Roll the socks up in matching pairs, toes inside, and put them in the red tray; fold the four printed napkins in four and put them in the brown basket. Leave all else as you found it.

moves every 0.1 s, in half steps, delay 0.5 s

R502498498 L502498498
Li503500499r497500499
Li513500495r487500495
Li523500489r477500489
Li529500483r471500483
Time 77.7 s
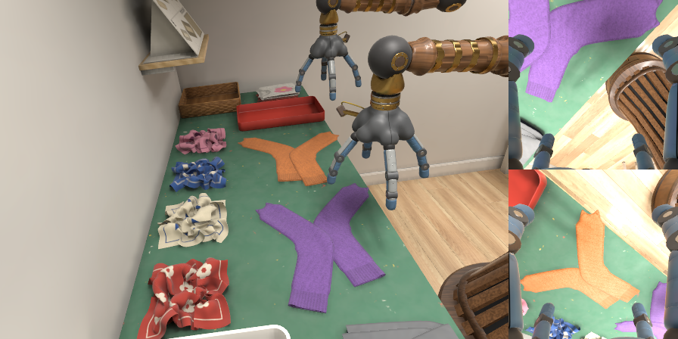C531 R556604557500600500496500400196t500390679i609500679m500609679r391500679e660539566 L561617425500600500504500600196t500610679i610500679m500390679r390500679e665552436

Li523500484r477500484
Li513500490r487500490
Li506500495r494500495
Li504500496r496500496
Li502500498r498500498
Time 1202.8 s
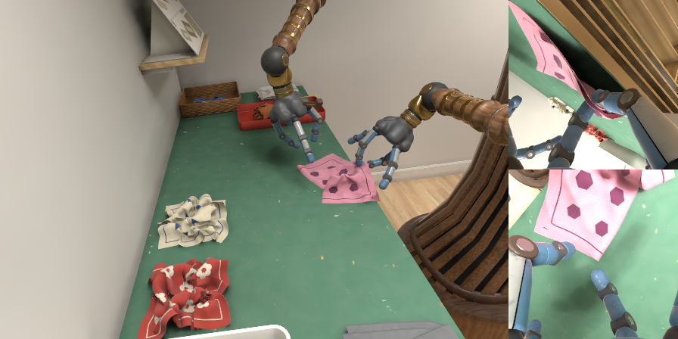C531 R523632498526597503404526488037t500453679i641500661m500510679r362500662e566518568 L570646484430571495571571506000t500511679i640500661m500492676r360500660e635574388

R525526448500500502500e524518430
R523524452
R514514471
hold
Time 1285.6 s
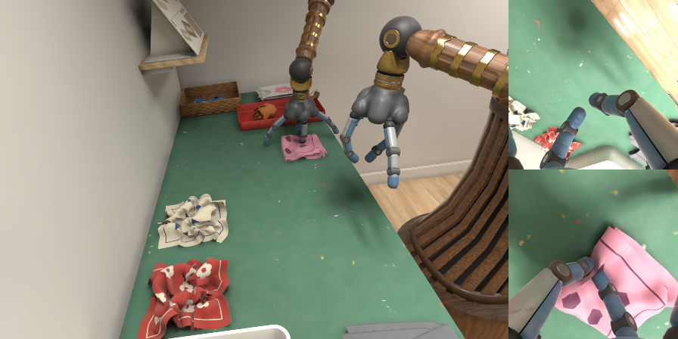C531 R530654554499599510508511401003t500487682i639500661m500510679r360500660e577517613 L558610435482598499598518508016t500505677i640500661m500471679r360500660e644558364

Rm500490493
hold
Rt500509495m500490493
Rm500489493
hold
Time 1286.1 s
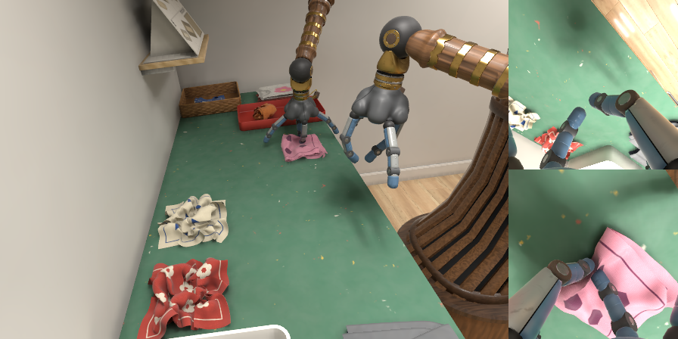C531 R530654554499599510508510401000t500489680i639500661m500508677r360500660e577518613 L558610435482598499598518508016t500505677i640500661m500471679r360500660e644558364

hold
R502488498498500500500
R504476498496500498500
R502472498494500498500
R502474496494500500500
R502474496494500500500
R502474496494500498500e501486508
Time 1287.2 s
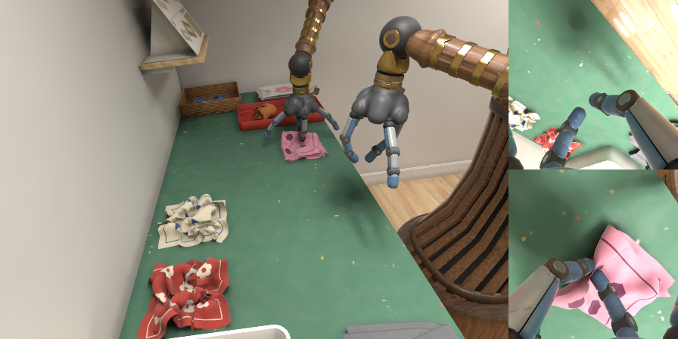C531 R530649553499600506508506401000t500488680i639500661m500508676r360500660e578514617 L558610435482598499598518508016t500505677i640500661m500471679r360500660e644558364

R502484498
R502494500498500500500
hold
hold
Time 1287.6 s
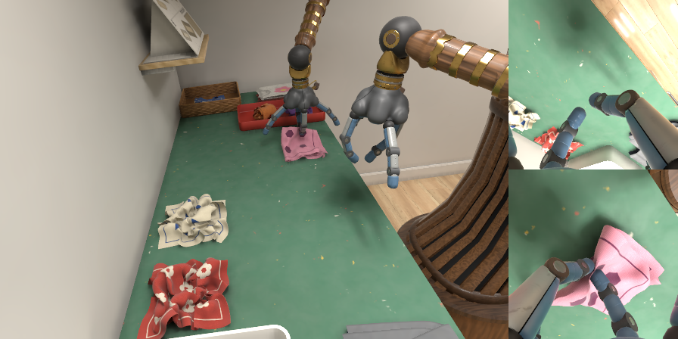C531 R530643552499600502508502400000t500488680i639500661m500508676r360500660e579511621 L557610435482598499598518508016t500505677i640500661m500471679r360500660e644558364

hold
hold
R504486494
R503472486
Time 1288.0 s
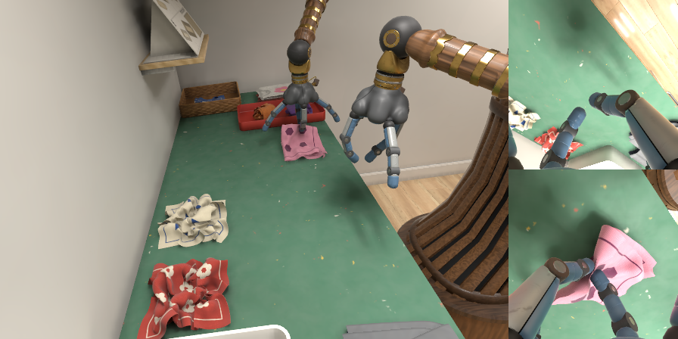C531 R530640551500600500508500400000t500488680i639500661m500508676r360500660e580510622 L558610435482598499598518508016t500505677i640500661m500471679r360500660e644558364

R503466484
R503466484e491480491
R503466484e489480487
R503466484
R505468482
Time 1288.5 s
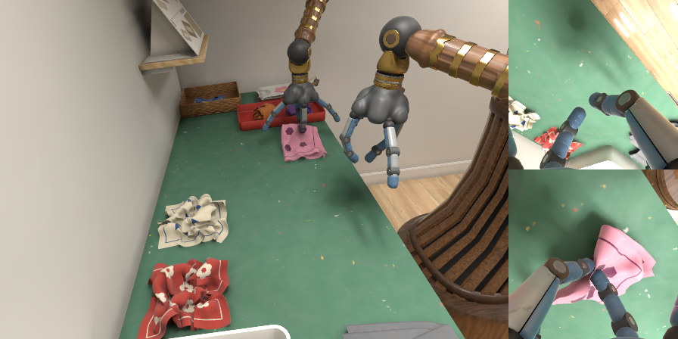C531 R530638550500600500508500400000t500488680i639500661m500508676r360500660e579508622 L557610435482598499598518508016t500505677i640500661m500471679r360500660e644558364

R503468482
R503468484
R503466486
R503464490e493480492
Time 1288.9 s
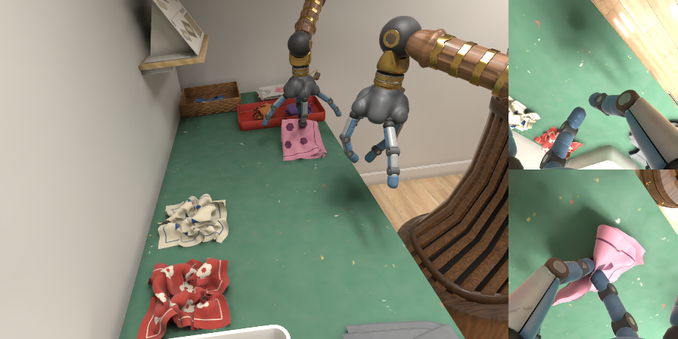C531 R530631546500600500508500400000t500488680i639500661m500508676r360500660e578504621 L558610435482598499598518508016t500505677i640500661m500471679r360500660e644558364

R504462494e493478492
R502462496e498476500
R502462498
R502460498
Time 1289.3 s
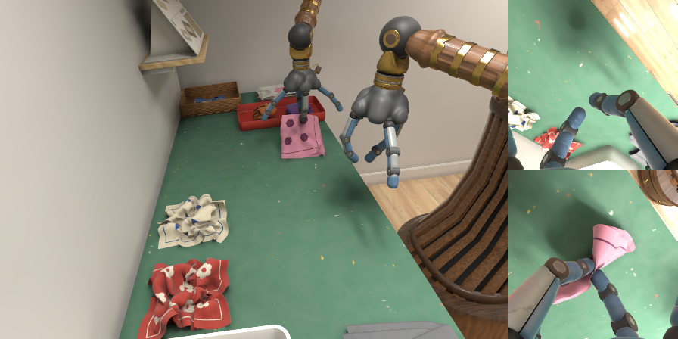C531 R531624543500600500508500400000t500488680i639500661m500508676r360500660e577500620 L558610435482598499598518508016t500505677i640500661m500471679r360500660e644558364

R502462498500502500500
R502472504500510500500
R501482510500518498500
R499488514500522498500
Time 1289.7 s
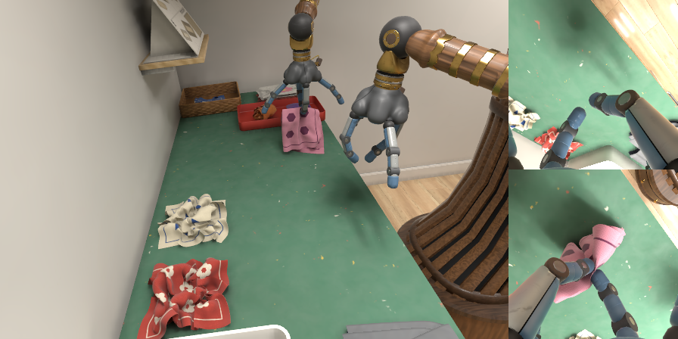C531 R531616541499600500508500400000t500488680i639500661m500508676r360500660e577494621 L558610435482598499598518508016t500505677i640500661m500471679r360500660e644559364

R499488514500522500500
R499486512500522500500e502492504
R499484512500522500500m500489493e500492502
R499486512500522500500e502496504
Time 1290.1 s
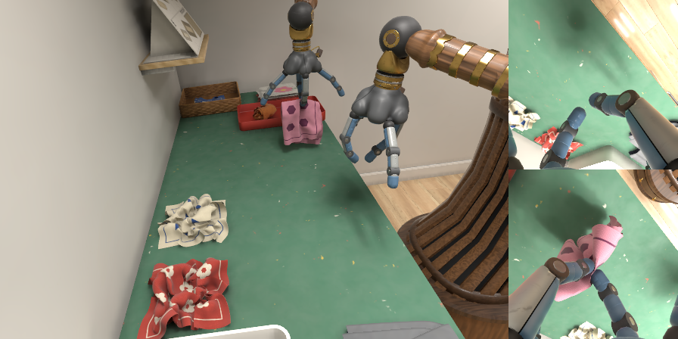C531 R531609541500600500503500400000t500488680i639500661m500508676r360500660e578491622 L558610435482598499598518508016t500505677i640500661m500471679r360500660e644559364

R499486514500522500500e505498508
R499486514500522500500e505496508
R499486514500522500500e504496506
R499486512500522500500e502496504
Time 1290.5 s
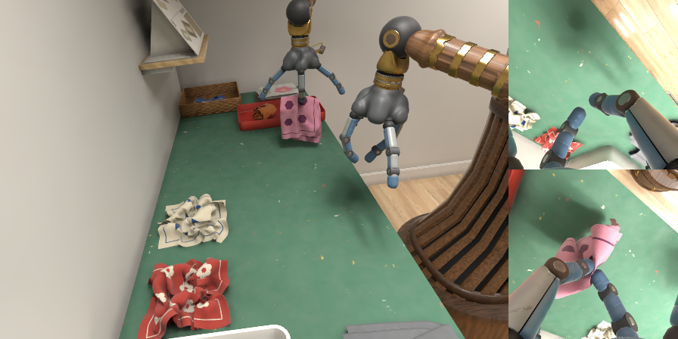C531 R530607544500600500486500401000t500488680i639500661m500508676r360500660e579489624 L557610435482598499598518508016t500505677i640500661m500471679r360500660e644558364

R501486512500522500500e502496504 Le494502502
R501486514500522500500
R501488514500522500500
R499484512500522500500
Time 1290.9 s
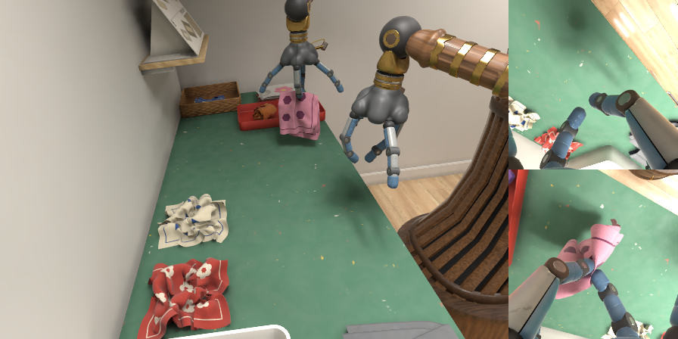C531 R529604547500600500469500405000t500488680i639500661m500508676r360500660e580487626 L558610435482598499598518508016t500505677i640500661m500471679r360500660e644558364

R499486512500522500500
R499486512500522500500
R499486514500522500500e502490502
R499492516500524500500
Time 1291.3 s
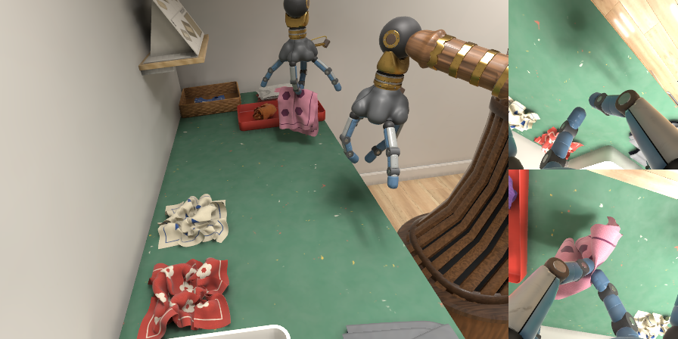C531 R529601550500600500453500412000t500488680i639500661m500508676r360500660e582485629 L558610435482598499598518508016t500505677i640500661m500471679r360500660e644559364

R501496518500524500500
R501498520500522500500
R499498522500522500500
R499498520500522500500
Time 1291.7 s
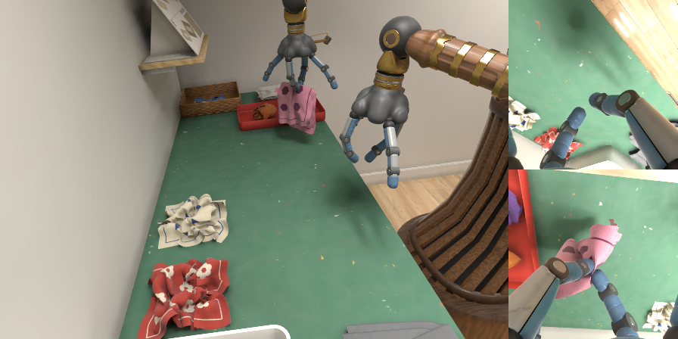C531 R528599552500600500438500421000t500488680i639500661m500508676r360500660e583483630 L558610435482598499598518508016t500505677i640500661m500471679r360500660e644559365

R501498520500522500500
R501498520500522500500
R501498520500522500500e504498506
R501496520500522502500e504498506
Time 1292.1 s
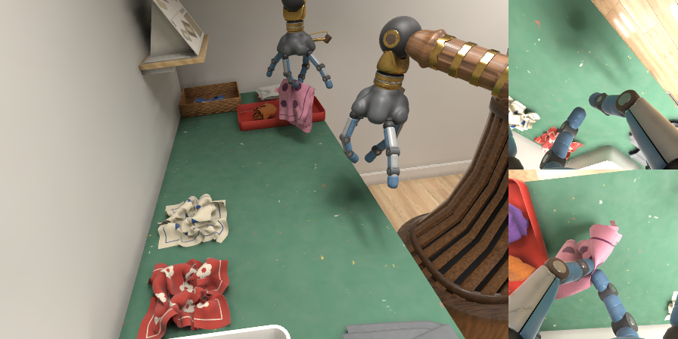C531 R528598557500600500425500434000t500488680i639500661m500508676r360500660e585483633 L558610435482598499598518508016t500505677i640500661m500471679r360500660e644559364

R499496520500522502500e504502506
R501498520500522500500e504502506
R499498522500522500500e507500508
R499498520500522500500e504504506
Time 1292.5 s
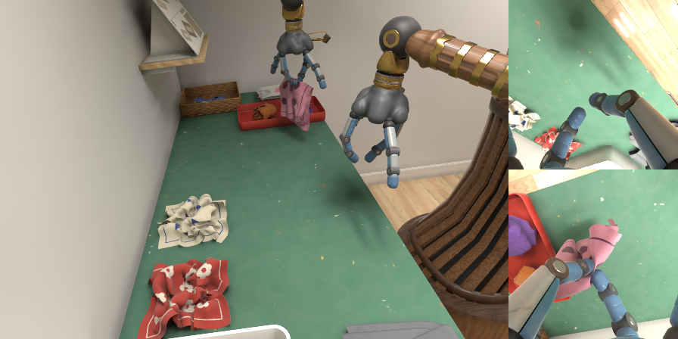C531 R527598561500600500415500448000t500488680i639500661m500508676r360500660e587483635 L558610435482598499598518508016t500505677i640500661m500471679r360500660e644558365

R501498520500522500500e507502508
R501496520500522500500
R501496520500522500500
R499496520500522500500
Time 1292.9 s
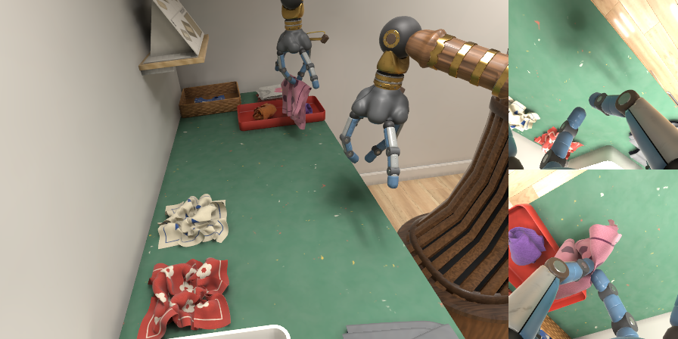C531 R527597566500600500407500463000t500488680i639500661m500508676r360500660e589482638 L558610435482598499598518508016t500505677i640500661m500471679r360500660e644558365

R499498520500520500500
R501498512500512500500
hold
hold
